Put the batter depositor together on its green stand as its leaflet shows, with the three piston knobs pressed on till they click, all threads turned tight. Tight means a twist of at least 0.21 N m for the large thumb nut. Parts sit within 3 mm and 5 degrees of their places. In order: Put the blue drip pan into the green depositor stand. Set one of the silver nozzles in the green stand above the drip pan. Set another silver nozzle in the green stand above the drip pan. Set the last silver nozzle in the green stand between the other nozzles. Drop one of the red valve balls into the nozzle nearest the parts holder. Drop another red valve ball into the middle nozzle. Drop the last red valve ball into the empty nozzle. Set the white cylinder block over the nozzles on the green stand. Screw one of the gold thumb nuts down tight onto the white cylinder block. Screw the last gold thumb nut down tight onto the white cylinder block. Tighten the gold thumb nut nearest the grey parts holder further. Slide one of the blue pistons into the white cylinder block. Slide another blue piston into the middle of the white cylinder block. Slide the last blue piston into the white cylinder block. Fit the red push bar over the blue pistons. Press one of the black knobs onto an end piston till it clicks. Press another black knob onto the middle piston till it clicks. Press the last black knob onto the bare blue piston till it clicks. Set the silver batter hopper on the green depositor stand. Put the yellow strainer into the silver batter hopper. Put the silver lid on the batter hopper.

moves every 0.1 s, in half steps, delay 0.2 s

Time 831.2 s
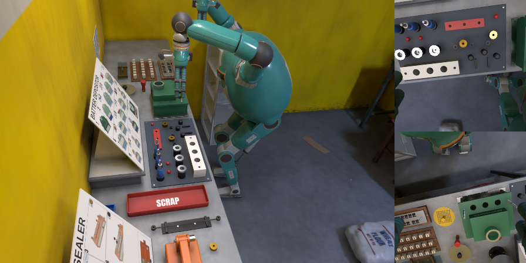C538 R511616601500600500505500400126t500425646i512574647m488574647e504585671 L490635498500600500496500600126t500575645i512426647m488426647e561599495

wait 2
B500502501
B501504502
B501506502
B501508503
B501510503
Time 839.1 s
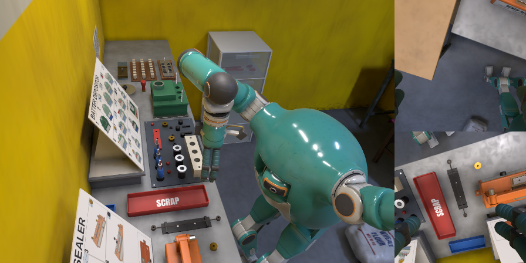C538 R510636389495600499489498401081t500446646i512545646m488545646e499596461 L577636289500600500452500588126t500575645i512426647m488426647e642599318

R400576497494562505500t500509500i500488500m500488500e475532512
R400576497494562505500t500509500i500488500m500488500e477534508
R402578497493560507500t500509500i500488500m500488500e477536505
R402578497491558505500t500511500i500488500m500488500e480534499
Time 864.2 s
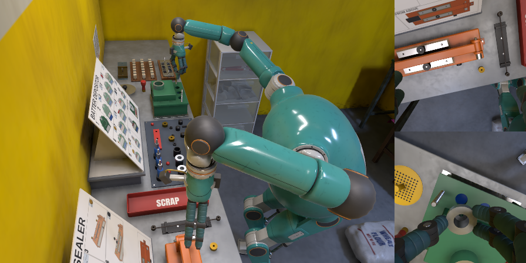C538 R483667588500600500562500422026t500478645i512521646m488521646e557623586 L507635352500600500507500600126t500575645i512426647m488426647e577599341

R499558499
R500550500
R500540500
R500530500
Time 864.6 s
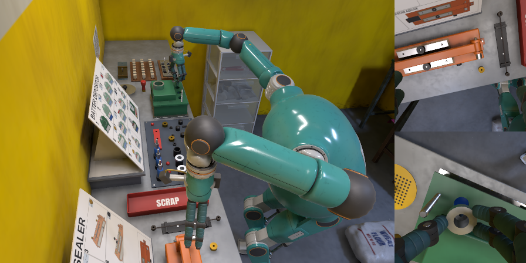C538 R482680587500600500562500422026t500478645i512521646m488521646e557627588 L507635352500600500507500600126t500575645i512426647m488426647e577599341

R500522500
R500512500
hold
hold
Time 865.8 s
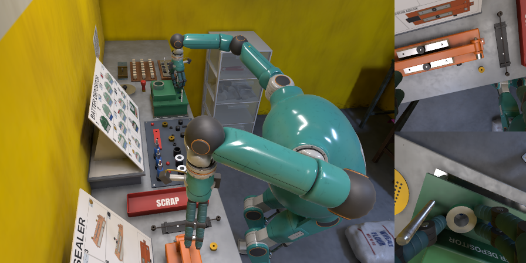C538 R482686587500600500562500422033t500474646i512524647m488525646e557628588 L507635352500600500507500600126t500575645i512426647m488426647e577599341

Rt500499500i500501500
hold
R500496500
R500476500
R500450500m500501500e497482494
R500426500e496472490
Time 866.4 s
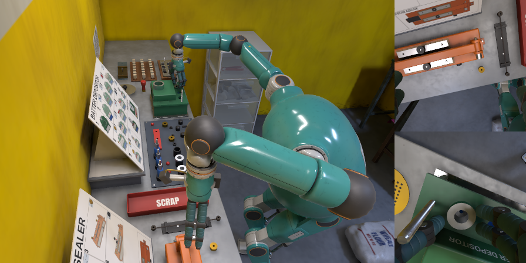C538 R482684587500600500562500422035t500473646i512526647m488525646e557628588 L507635352500600500507500600126t500575645i512426647m488426647e577599341

R499412493500502500500e493472487
R502416460500518500500e491474487
R505430422500536500500e493474487
R509456391500550500500e493474487
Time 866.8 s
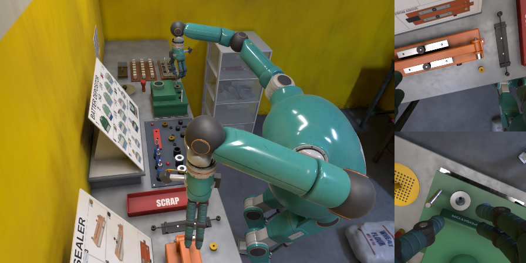C538 R483667584500600500558500418036t500473646i512526647m488526646e556622586 L507635352500600500507500600126t500575645i512426647m488426647e577599341

R509482377500560500500
R508498376500566500500
R508506379500568500500
R508508384499568501500e475486476
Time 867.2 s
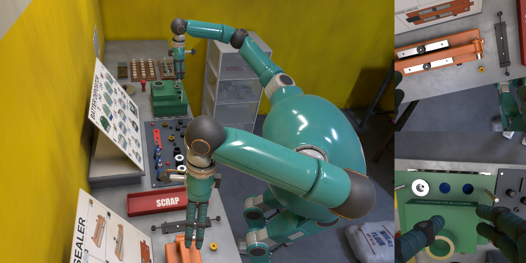C538 R485661559500600501519501402036t500473646i512526647m488526646e554618583 L507635352500600500507500600126t500575645i512426647m488426647e577599341

R509510389497570500500e474482472
R510512393497570500500
R507514396500568500500
R506514397499568501500
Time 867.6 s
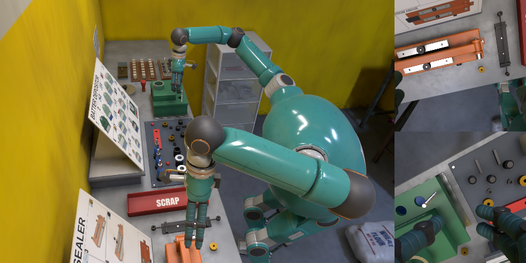C538 R487663534500600500469500405036t500473646i512526647m488526646e548615577 L507635352500600500507500600126t500575645i512426647m488426647e577599341

R507516396499570501500e464484455
R508518397499570501500e464482449
R508518397499568501500e461484443
R509522394499568501500e461486438
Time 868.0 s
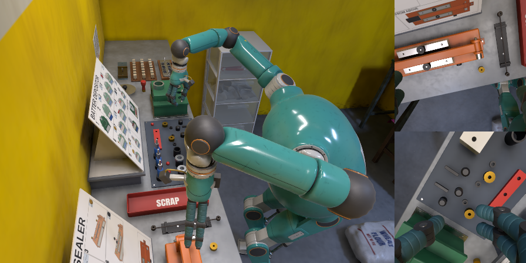C538 R489666511500600501426500433036t500473646i512526647m488526646e540612567 L507635352500600500507500600126t500575645i512426647m488426647e577599341

R507522393499568501500e462484429
R507528387500570500500
R508530384499568501500
R509534389499562501500
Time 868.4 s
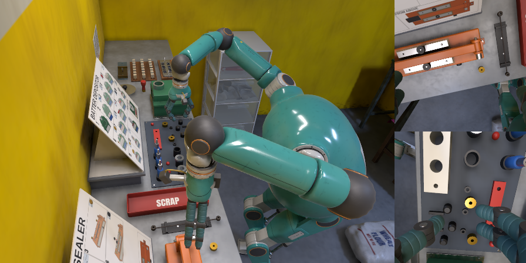C538 R491672488500600501402500478036t500473646i512526647m488526646e531609551 L507635352500600500507500600126t500575645i512426647m488426647e577599341

R508534400499554501500e475498417
R506536418499542501500e483500431
R505534438499530501500
R504534461499522501500
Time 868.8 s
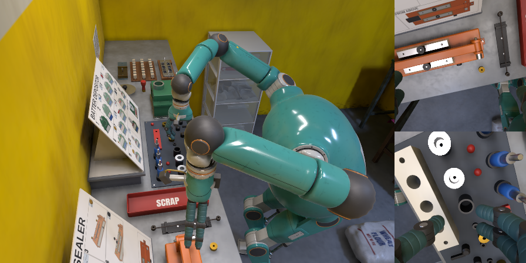C538 R493679466500600501402500518036t500473646i512526647m488526646e525609533 L507636352500600500507500600126t500575645i512426647m488426647e577599341

R501532477499516501500
R500520492
R500506497
hold
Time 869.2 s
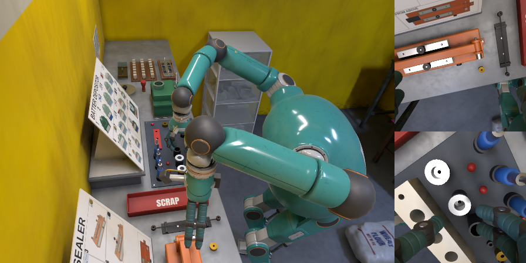C538 R494686460499600500405499530036t500473646i512526647m488526646e523611527 L507635352500600500507500600126t500575645i512426647m488426647e577599341

R500500500
R500504500t500496500i500504500m500504500
R501520501500500497500
R503536500500502497500
R503542500
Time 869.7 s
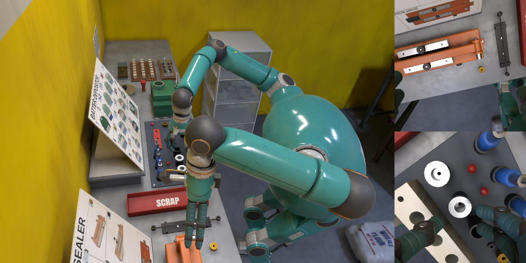C538 R494687460500600500404500530041t500470646i512528647m488529647e523612527 L507635352500600500507500600126t500575645i512426647m488426647e577599341

R501538501
R499530501e496508496
R500522500
R501512499
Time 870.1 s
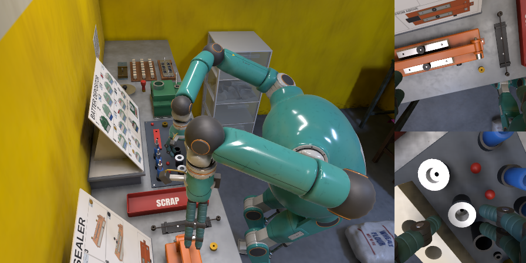C538 R494695460501600500405501530044t500469646i512530647m488530647e521616527 L507635352500600500507500600126t500575645i512426647m488426647e577599341

hold
hold
hold
Rt500505500i500495500m500495500
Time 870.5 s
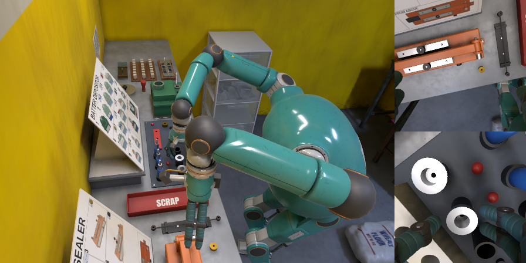C538 R495697460501600500405501530044t500469646i512530647m488530647e521616527 L507635352500600500507500600126t500575645i512426647m488426647e577599341

hold
Rt500505500i500495500m500495500
Rt500506500i500495500m500495500
Rt500505500i500495500m500495500
Rt500505500i500495500m500495500
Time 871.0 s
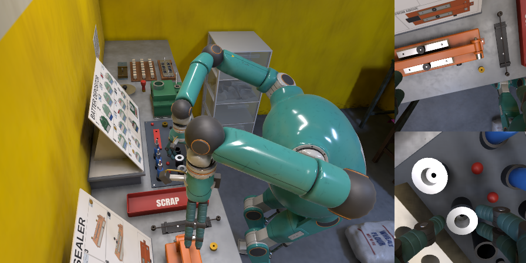C538 R494697460501600500405501530031t500476646i512524647m488524646e521616527 L507635352500600500507500600126t500575645i512426647m488426647e577599341

Rt500500499i500500499m500495500
Rt500503499i500497499m500499500
Rt500509497i500493498m500495498
R500500500t500515495i500489497m500492497
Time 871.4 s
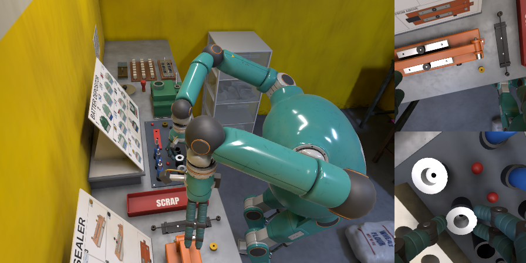C538 R494697460501600500405500530029t500476646i512523647m488521647e521616527 L507635352500600500507500600126t500575645i512426647m488426647e577599341

Rt500512497i500491498m500493498
Rt500510497
hold
hold
R500484500
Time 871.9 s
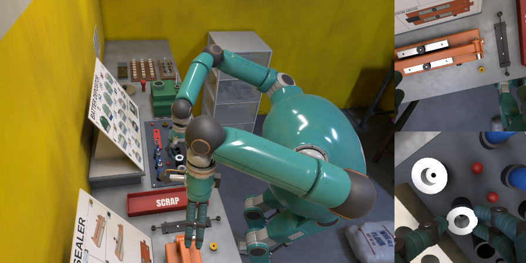C538 R494697460501600500405501530027t500478645i512523647m488521646e521616527 L507635352500600500507500600126t500575645i512426647m488426647e577599341

R500464500
R500446500
R498438504500502500500
R497428527500510500500
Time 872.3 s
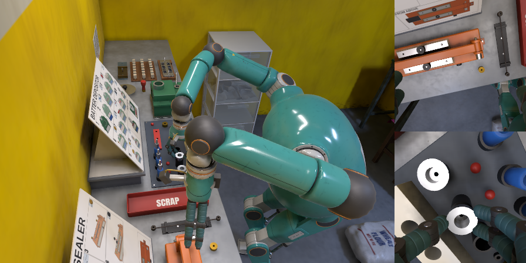C538 R495690460501600500405500530027t500478645i512523647m488521646e522613527 L507635352500600500507500600126t500575645i512426647m488426647e577599341

R498424557500522500500e528458545
R495430586500532500500e537458567
R494442606501540499500e542468581
R495450616501546499500e546476585
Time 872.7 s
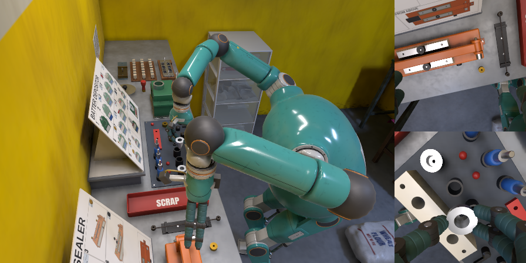C538 R494675471500600500410500544027t500478645i512523647m488521646e528605537 L507636352500600500507500600126t500575645i512426647m488426647e577599341

R497454617500550500500t500511496i500490497m500492497e549482583
R495460619500552500500t500513496i500489497m500491497e551488578
R495464622501554499500e551494573
R494468623501556499500e550498566
